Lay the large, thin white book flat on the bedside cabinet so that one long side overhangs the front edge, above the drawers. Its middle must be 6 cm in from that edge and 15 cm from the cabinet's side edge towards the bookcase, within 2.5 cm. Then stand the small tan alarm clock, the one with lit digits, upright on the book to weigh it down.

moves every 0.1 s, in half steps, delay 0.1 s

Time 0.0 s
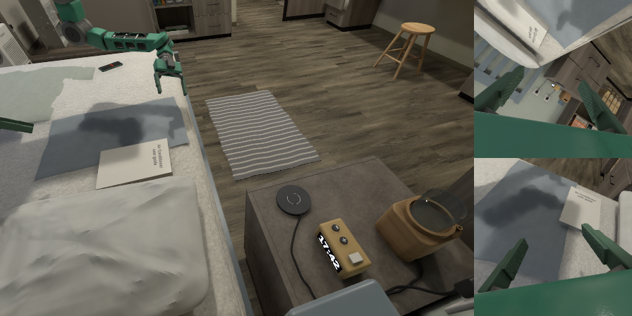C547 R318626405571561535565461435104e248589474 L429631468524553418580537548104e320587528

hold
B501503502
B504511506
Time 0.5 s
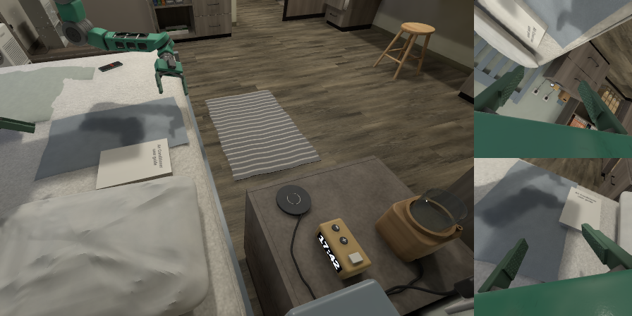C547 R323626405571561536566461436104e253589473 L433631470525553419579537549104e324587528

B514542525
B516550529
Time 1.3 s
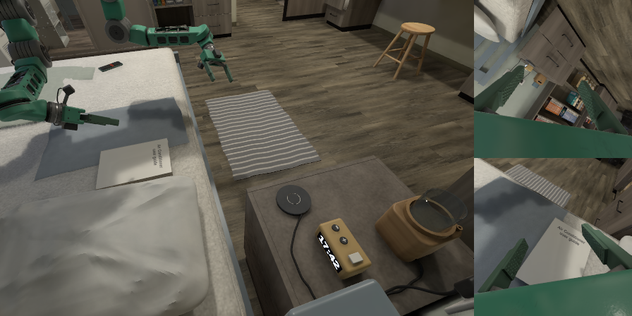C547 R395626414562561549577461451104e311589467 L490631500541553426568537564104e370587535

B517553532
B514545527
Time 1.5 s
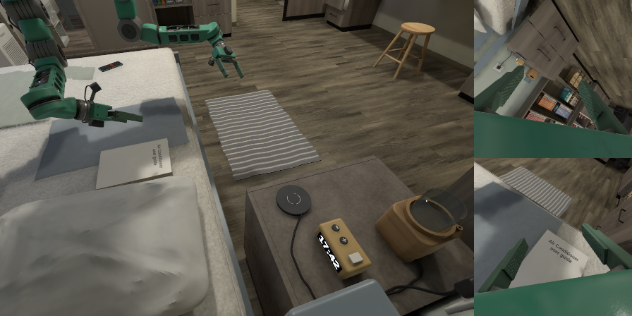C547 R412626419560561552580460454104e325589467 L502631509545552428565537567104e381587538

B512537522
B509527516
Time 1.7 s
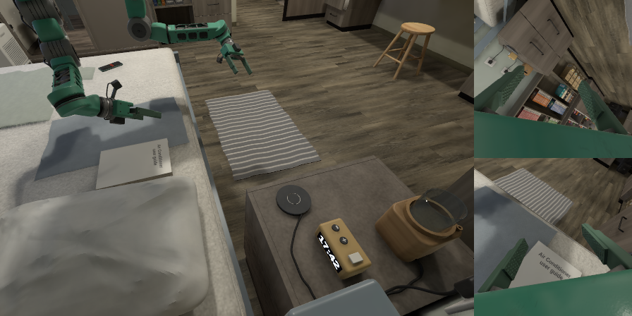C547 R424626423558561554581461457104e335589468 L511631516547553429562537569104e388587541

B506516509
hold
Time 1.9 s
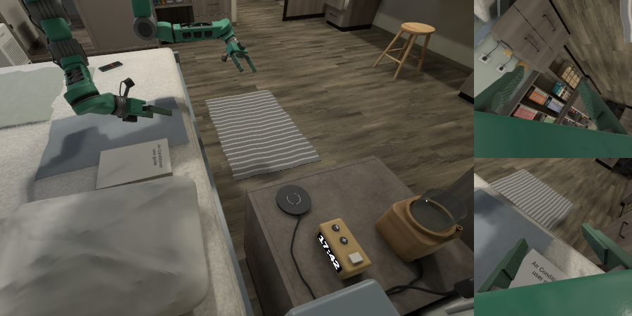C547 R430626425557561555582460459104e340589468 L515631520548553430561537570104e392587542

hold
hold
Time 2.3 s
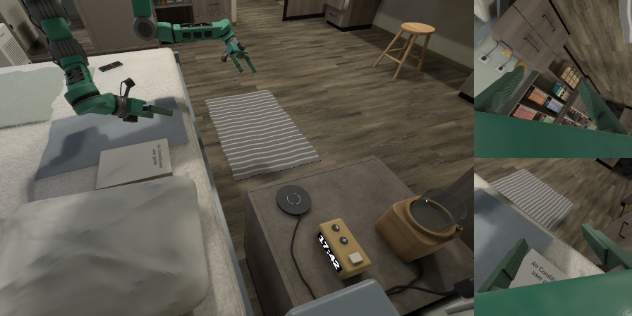C547 R428626424557561555582461458104e340589468 L514631519548553430561537570104e392587542

hold
hold
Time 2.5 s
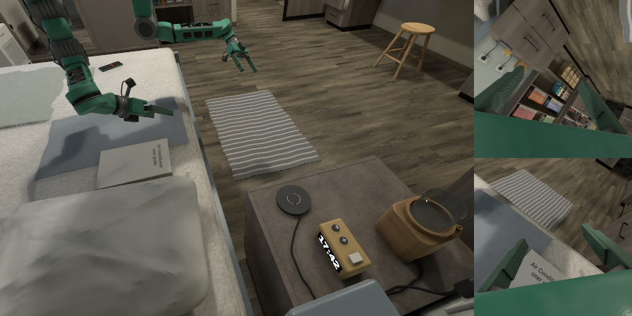C547 R429626424557561555582461458104e340589468 L515631519548553430561537570104e392587542

hold
hold
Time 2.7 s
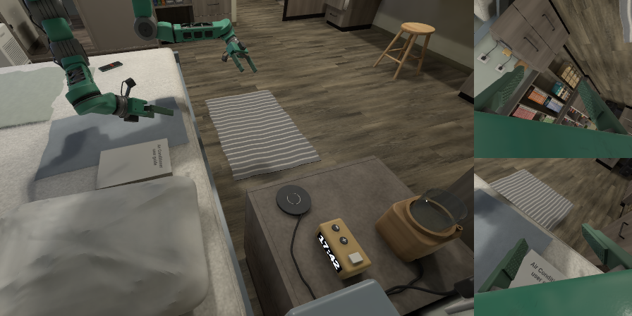C547 R428626424557561555582461458104e340589468 L514631519548553430561537570104e392587542

hold
R496500499500502500500 L495500493504504495460
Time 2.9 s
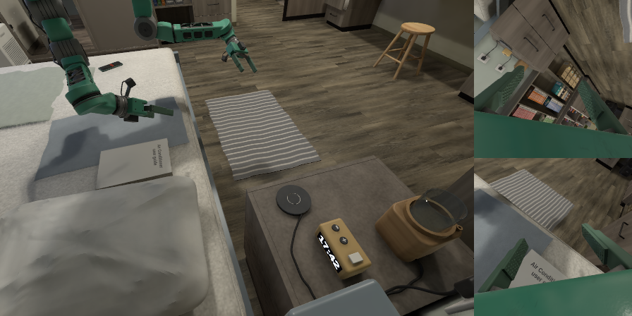C547 R428626424557561555582461458104e340589468 L514631519548553430561537570104e392587542

R488500495500504503500 L489500485508510491460
R478500492502506504500 L477500472514518481460
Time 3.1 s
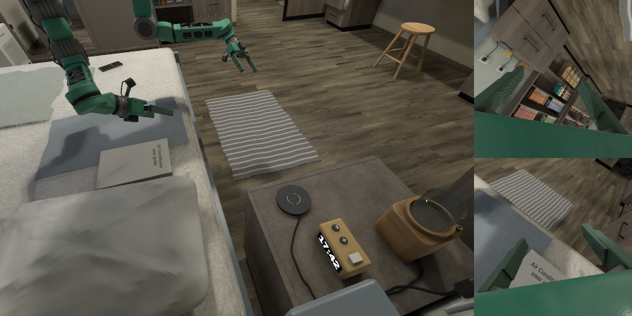C547 R427626424557561555582461457104e340589469 L513631518548553430564533569104e391586542

R471498488502508507500 L469498460521524473500
R463498484503510508500 L461496450527532466460
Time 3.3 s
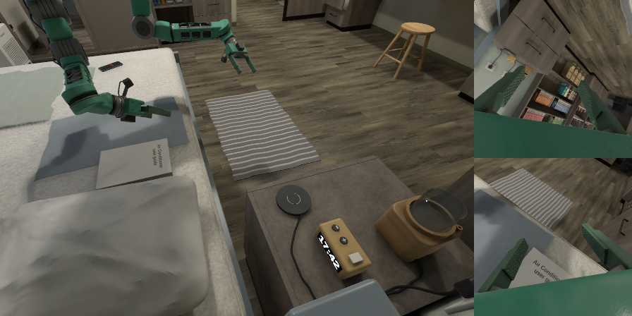C547 R425626423558562553581463455104e339589469 L510631514547554430572522565093e388585544

R458498482502512510500 L455496442531538461460e459488541
R455500482502514510500 L455498439533540459460
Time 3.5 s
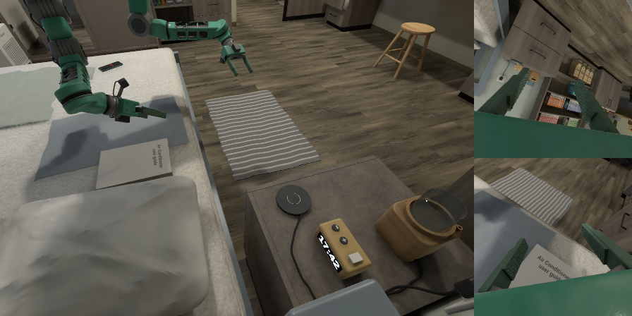C547 R420626421558563552580466451104e337589471 L506630508545555430582504556075e383583548

R455500482503514508500 L455496439531540458460
R456498480503512508500 L453496441530540457460
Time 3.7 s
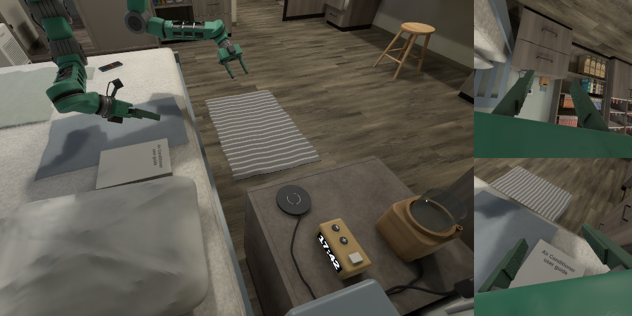C547 R416626419559565549579469446104e336589472 L501630502543557430589486543057e380582554

R456500480503512508500 L455498439528540458460
R456498480502514510500 L453498438530542460460
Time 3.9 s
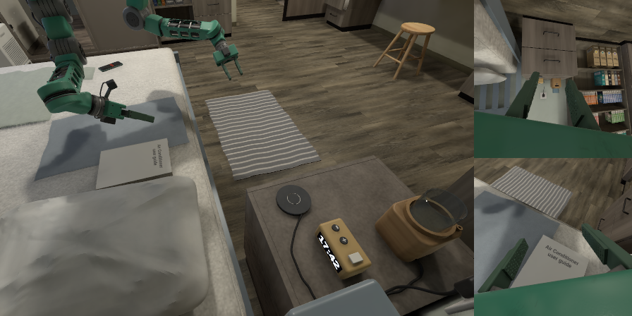C547 R411625417559566547577472443104e335589473 L496630495542558430591468528039e379580562

R456500483502514510500 L455496439530542460460
R456498483503514508500 L453496441528542458500
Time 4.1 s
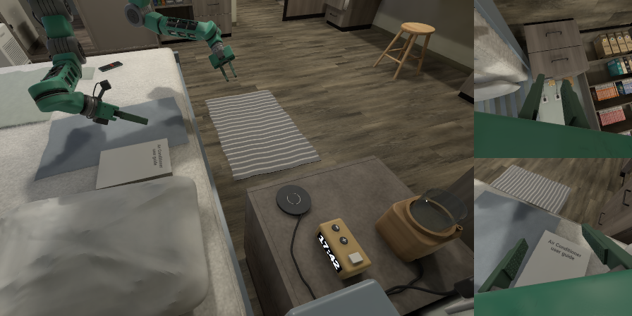C547 R406625415559567545575475439104e334588474 L492630489540560430588453510021e380579571

R455500482503514508500 L453496438528542458500
R456498480503514508500 L453496438528544458500
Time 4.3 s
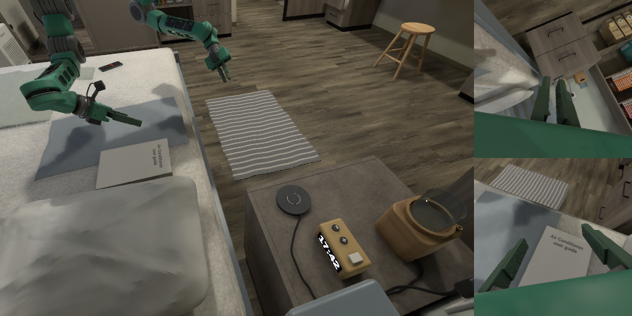C547 R402625413559568543572478434104e333588475 L487629483539561431580440492003e384579579

R456498480503514508500 L453496438528544458500
R458498482502514507500 L455498439527544460500
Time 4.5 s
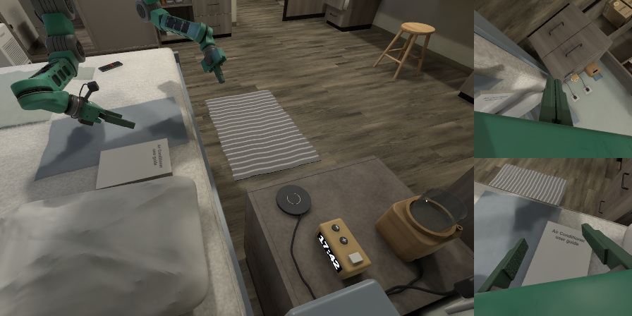C547 R397625411559570540569481430104e333587476 L482629476537562431567431473000e391580585

R458500482502514507500 L455498439524544460500
R456500480503514508500 L455498439524546460500
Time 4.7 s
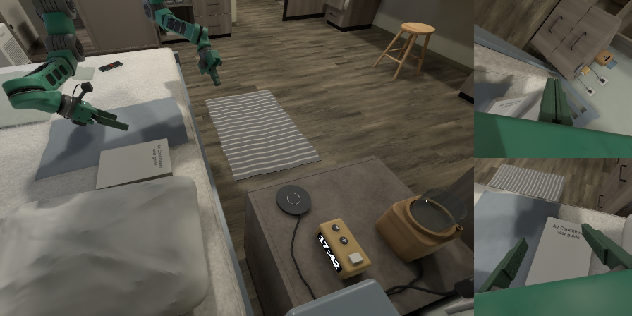C547 R393625409560571538566483427104e332587477 L477629470535563431551425457000e398581589

R455498479503514508500 L453496438524546460500
R456498480502514507500 L453496438524546460500
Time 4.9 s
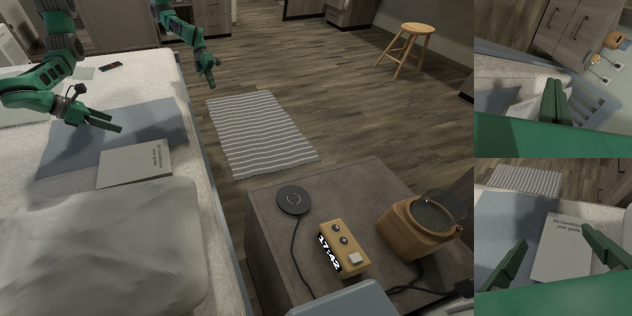C547 R388625407560572536563486423104e332586477 L473628464533564431532424444000e405583590

R455498482502514507500 L453498438524546460500
R455498482502514507500 L455496439524546460500
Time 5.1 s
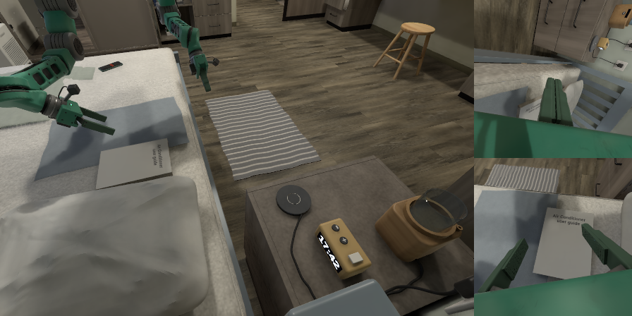C547 R383625405560573533559488420104e332585477 L468628457532566432510426433000e411586588

R456498480505514507500 L455496439523546462500
R456498480505516507500 L453496438521548460500
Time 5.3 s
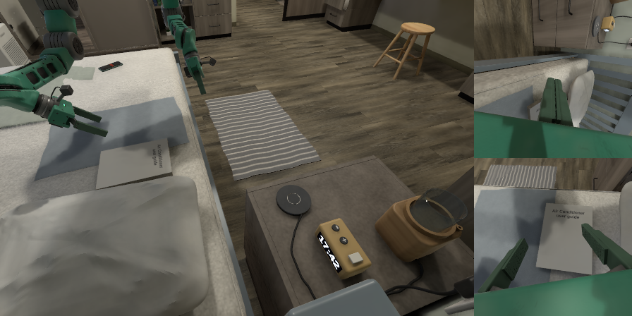C547 R379624403560574531555490417104e331584477 L463628451530567432488432428000e417588585

R456498480503516505500 L453496438521548460500
R453500481502514507500 L453498441521550460500
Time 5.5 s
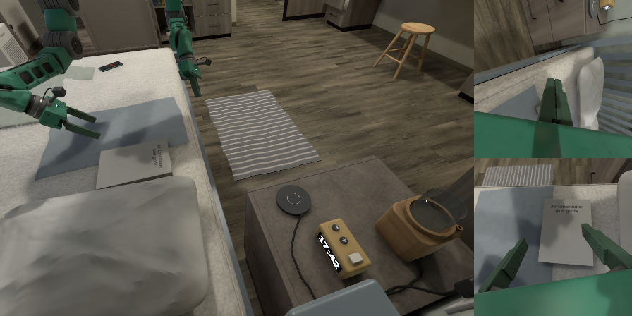C547 R374624401560575528550493414104e331584477 L458627445528568432466441427000e421591580

R455500482502514507500 L453498441521550460500
R456498480503516505500 L453496438520550462500
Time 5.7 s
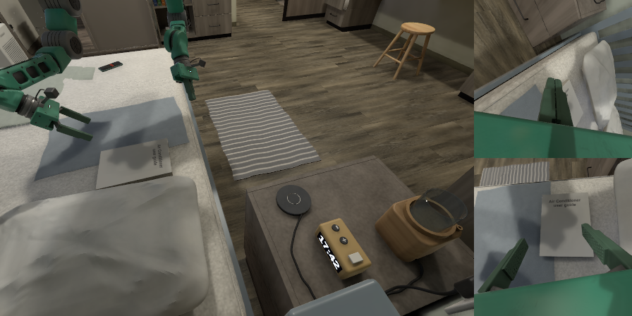C547 R369624399559576526546494411104e331583477 L454627439526569433446453430000e424593574

R456498480503516505500 L453496438520548462500
R456498480503514505500 L453498441517548462500
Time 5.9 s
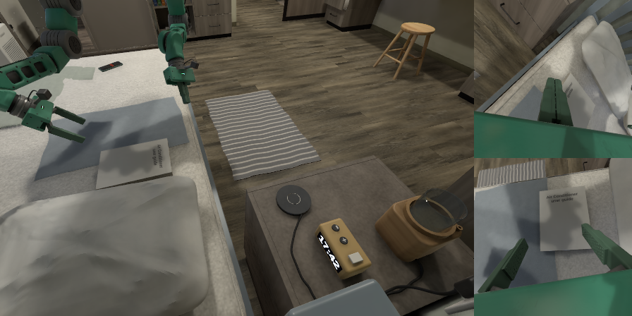C547 R365624397560577523541496409104e331583477 L449627432524571434429467438000e426594568

R455498482503514505500 L453496441517550462500
R459498483503514505500 L458498448516546466500
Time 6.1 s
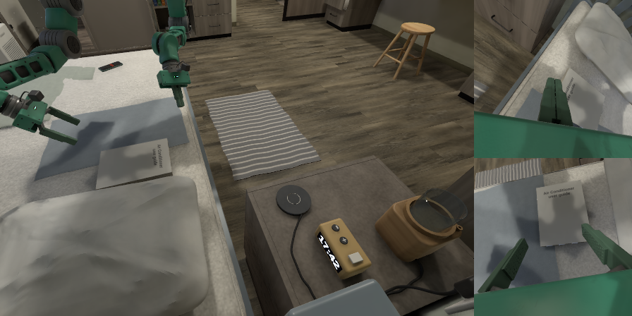C547 R360624395559578521536498407104e330582476 L444626426522572434415481451000e427596562

R465498485502512504500 L464496453512540471500
R475500489500508503500 L475498468510528479500
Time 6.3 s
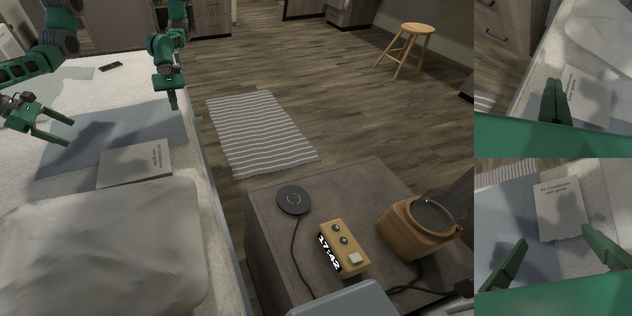C547 R356623394559578519532499405104e330582475 L440626421521572434407493463000e427596556

R486500495502506501500 L485498481506518487500
R494500498 L492500491504508493500
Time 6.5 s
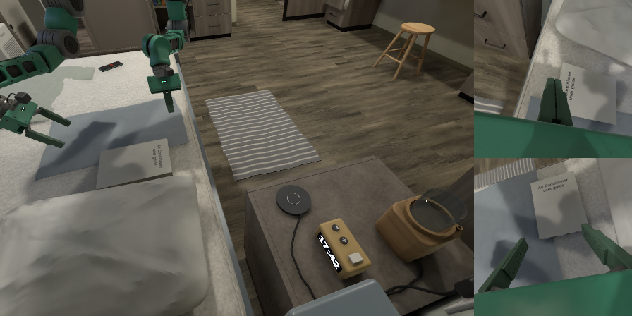C547 R355623393559579518530500405104e330581475 L438626419520573435405499470000e427596553

hold
hold
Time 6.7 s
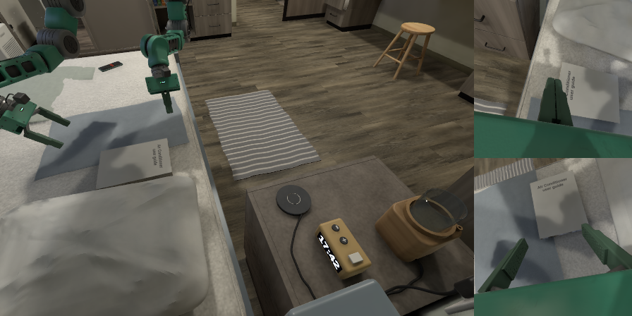C547 R354623393559579518529500404104e330581475 L438626418520573435404501471000e427596552

R500500500
hold
R500504500 L500504500
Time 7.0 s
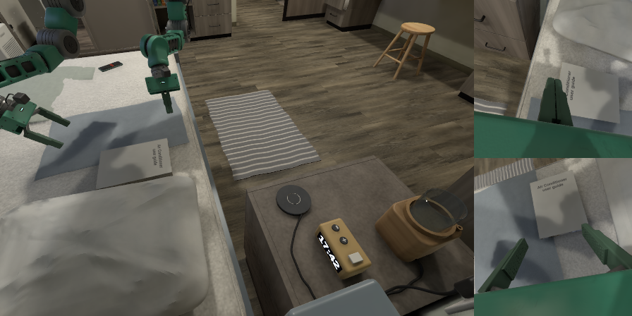C547 R354623393559579518529500404104e330581475 L438626418520573435404500470000e427596553

R500514500e500514500 L500514500e500514503
R500528500e500530500 L500528500e499530502
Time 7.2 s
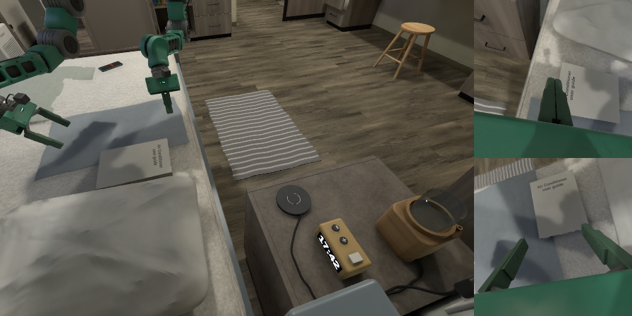C547 R354625393559579518529500404104e330582475 L438627418520573435404500470000e427597553

R500542500e500542500 L502542501e499542502
R500550500e500546500 L500550500e500544503
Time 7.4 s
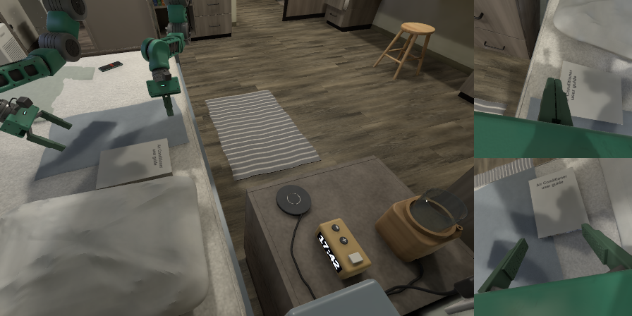C547 R354629393559579518529500404104e330587475 L438631418520573435404500470000e427601553

R500554500e500548500 L500556500e500544503
R500548500e500546500 L500548500e500544503
